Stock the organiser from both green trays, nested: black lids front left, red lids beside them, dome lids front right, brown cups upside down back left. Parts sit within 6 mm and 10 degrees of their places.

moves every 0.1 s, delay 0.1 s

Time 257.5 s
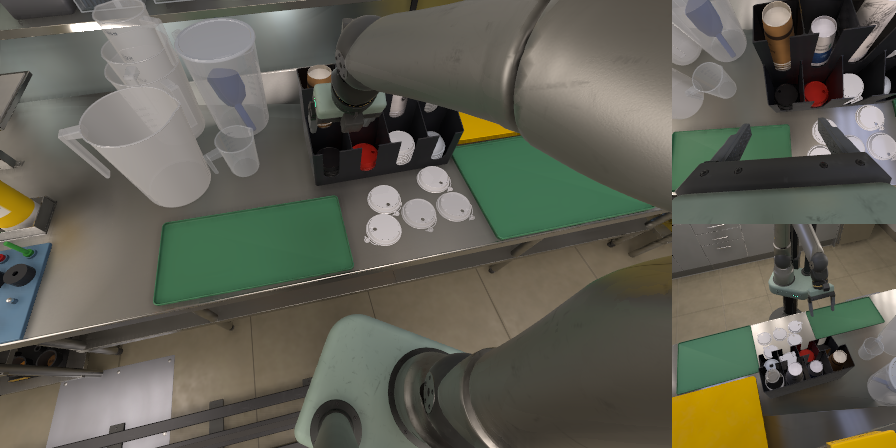C561 R503601365487587548598504519096e542518258 E520560

hold
hold
hold
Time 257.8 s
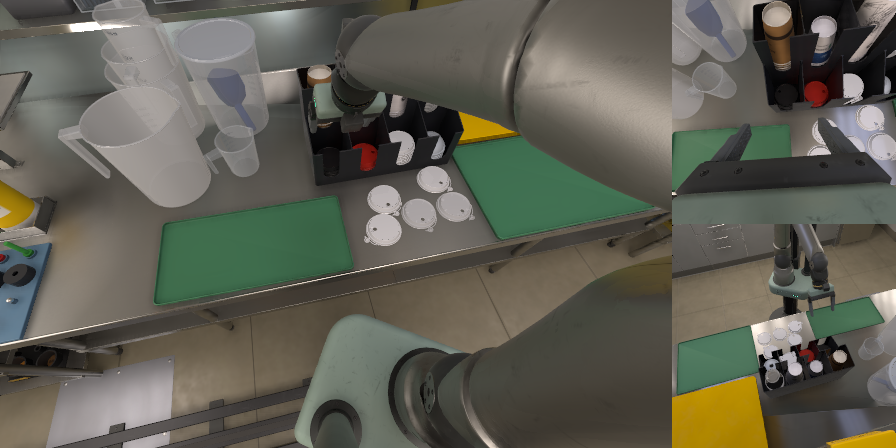C561 R503601365487587548598504519096e542518258 E520560

done
